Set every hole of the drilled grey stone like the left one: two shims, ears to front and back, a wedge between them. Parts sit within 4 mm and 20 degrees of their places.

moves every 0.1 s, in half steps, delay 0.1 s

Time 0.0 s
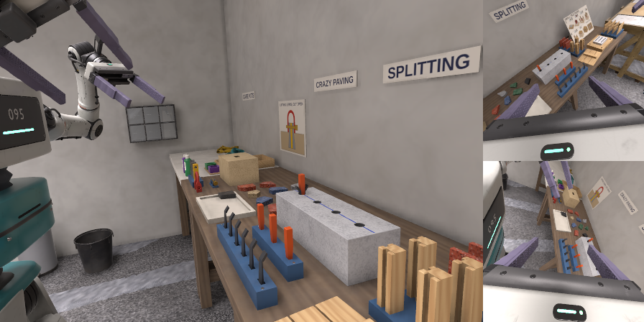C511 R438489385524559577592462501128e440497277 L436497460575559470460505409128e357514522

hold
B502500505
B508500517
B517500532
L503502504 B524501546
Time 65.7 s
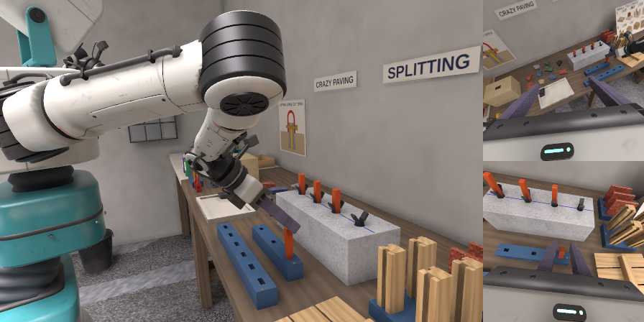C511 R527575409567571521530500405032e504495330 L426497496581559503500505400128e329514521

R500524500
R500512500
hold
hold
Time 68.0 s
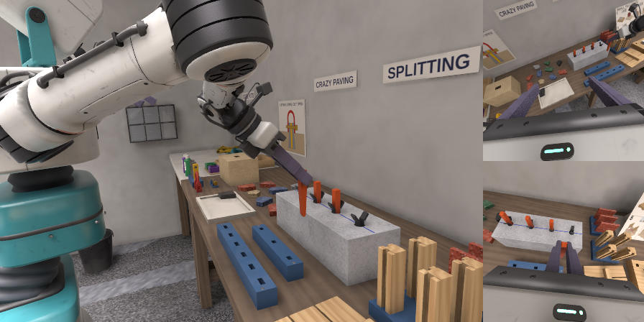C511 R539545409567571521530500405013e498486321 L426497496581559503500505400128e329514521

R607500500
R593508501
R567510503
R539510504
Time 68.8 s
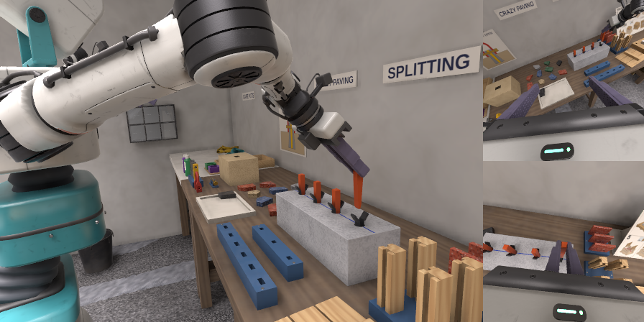C511 R567545410567571521530500405013e500487324 L426497496581559503500505400128e329514521

hold
hold
R504510500
R509524500
R508538502
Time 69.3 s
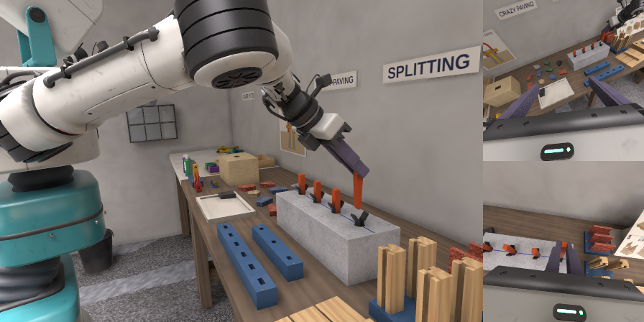C511 R568546410567571521530500405013e500488324 L426497496581559503500505400128e329514521

R502548501
R500554500e504512505
R500558500
R500550500
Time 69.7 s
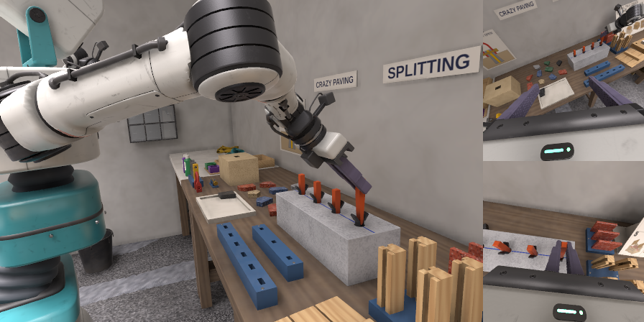C511 R569556410568571521530500405013e502491326 L426497496581559503500505400128e329514521

R498542499
R498530499
R500520500
R500510500
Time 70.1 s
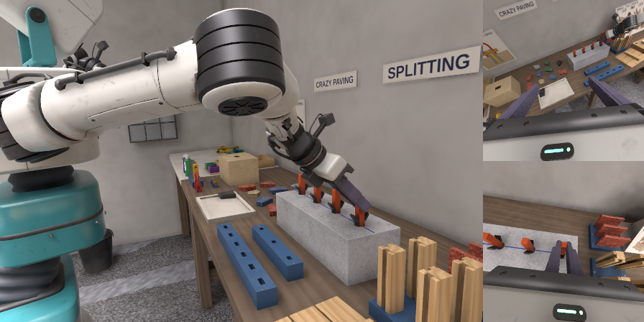C511 R569566410568571521530500405013e503495327 L426497496581559503500505400128e329514521

hold
hold
R500502500500500500537
hold
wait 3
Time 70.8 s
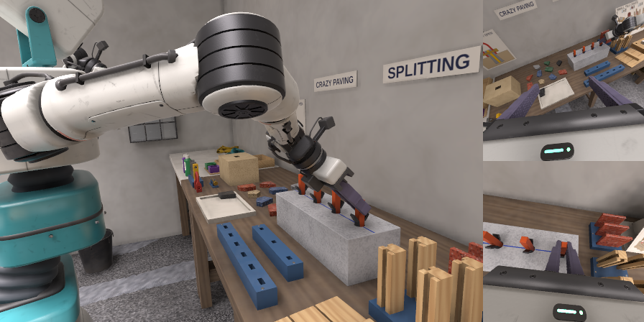C511 R569567410568571521530500405020e503495327 L426497496581559503500505400128e329514521

hold
hold
hold
R497496498
R489490496
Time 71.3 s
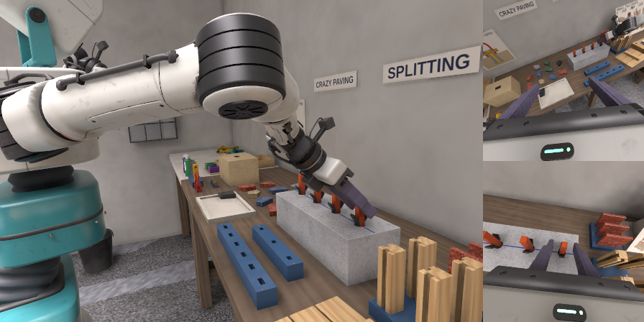C511 R569567410568571521530500405050e503495327 L426497496581559503500505400128e329514521

R477480492
R461468488
R450454483e484482466
R440444480e481478464
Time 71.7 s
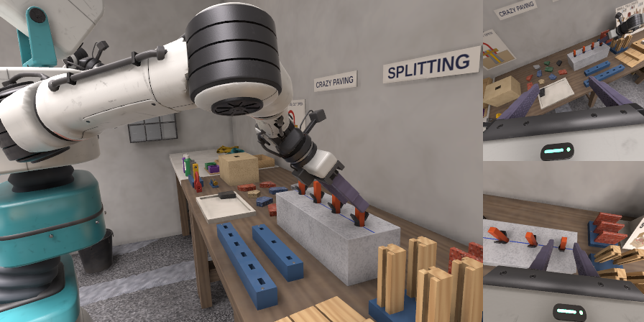C511 R562561408568570521530500405050e501494323 L426497496581559503500505400128e329514521

R442442481e481482464
R448448482e483486470
R459460487
R474474493
